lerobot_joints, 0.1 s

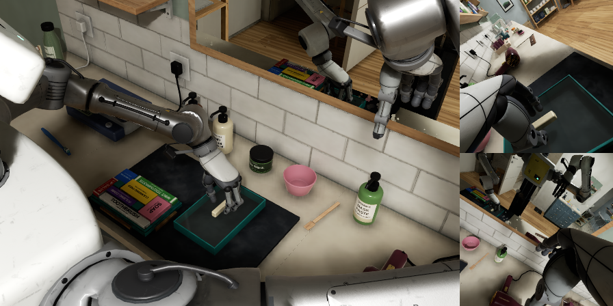R joints 78 65 -38 102 -108 97 -132, 614 -218 519, 0 0 -100, 100 0 0, 104, tips 9 -10 133, 25 112 135, 7 113 135, -11 113 131. L joints 51 51 -71 100 88 -44 -38, 584 143 66, 0 0 -100, -7 100 0, 34, tips 14 -25 134, 26 -74 136, 7 -75 136, -11 -43 71. Torso joints 895. Base. Camera -30 -447 963, 56 51 -65, 68 -73 1
{"right_j1.pos": 77.6, "right_j2.pos": 65.0, "right_j3.pos": -37.9, "right_j4.pos": 102.3, "right_j5.pos": -108.4, "right_j6.pos": 96.6, "right_j7.pos": -131.9, "right_grip.pos": 100, "right_thumb_x.pos": 8.8, "right_thumb_y.pos": -10.0, "right_thumb_z.pos": 133.1, "right_index_x.pos": 24.9, "right_index_y.pos": 112.2, "right_index_z.pos": 134.9, "right_middle_x.pos": 6.5, "right_middle_y.pos": 112.7, "right_middle_z.pos": 135.3, "right_ring_x.pos": -11.4, "right_ring_y.pos": 113.1, "right_ring_z.pos": 131.3, "left_j1.pos": 50.9, "left_j2.pos": 50.7, "left_j3.pos": -71.3, "left_j4.pos": 99.9, "left_j5.pos": 88.5, "left_j6.pos": -43.8, "left_j7.pos": -37.8, "left_grip.pos": 33, "left_thumb_x.pos": 14.3, "left_thumb_y.pos": -24.6, "left_thumb_z.pos": 134.2, "left_index_x.pos": 25.6, "left_index_y.pos": -74.2, "left_index_z.pos": 135.5, "left_middle_x.pos": 6.8, "left_middle_y.pos": -74.7, "left_middle_z.pos": 135.5, "left_ring_x.pos": -10.7, "left_ring_y.pos": -43.1, "left_ring_z.pos": 71.2, "t1.pos": 895.1, "forward.pos": 0.0, "left.pos": 0.0, "turn_left.pos": 0.0}

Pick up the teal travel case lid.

{"right_j1.pos": 77.6, "right_j2.pos": 65.0, "right_j3.pos": -37.9, "right_j4.pos": 102.3, "right_j5.pos": -108.4, "right_j6.pos": 96.6, "right_j7.pos": -131.9, "right_grip.pos": 100, "right_thumb_x.pos": 8.8, "right_thumb_y.pos": -9.9, "right_thumb_z.pos": 133.1, "right_index_x.pos": 24.9, "right_index_y.pos": 112.2, "right_index_z.pos": 134.9, "right_middle_x.pos": 6.5, "right_middle_y.pos": 112.7, "right_middle_z.pos": 135.4, "right_ring_x.pos": -11.4, "right_ring_y.pos": 113.0, "right_ring_z.pos": 131.4, "left_j1.pos": 50.4, "left_j2.pos": 50.2, "left_j3.pos": -71.5, "left_j4.pos": 99.3, "left_j5.pos": 88.1, "left_j6.pos": -43.5, "left_j7.pos": -38.2, "left_grip.pos": 25, "left_thumb_x.pos": 15.3, "left_thumb_y.pos": -28.6, "left_thumb_z.pos": 134.2, "left_index_x.pos": 25.6, "left_index_y.pos": -69.2, "left_index_z.pos": 135.5, "left_middle_x.pos": 6.8, "left_middle_y.pos": -69.7, "left_middle_z.pos": 135.5, "left_ring_x.pos": -10.7, "left_ring_y.pos": -43.1, "left_ring_z.pos": 71.3, "t1.pos": 895.1, "forward.pos": 0.1, "left.pos": -0.1, "turn_left.pos": 0.0}
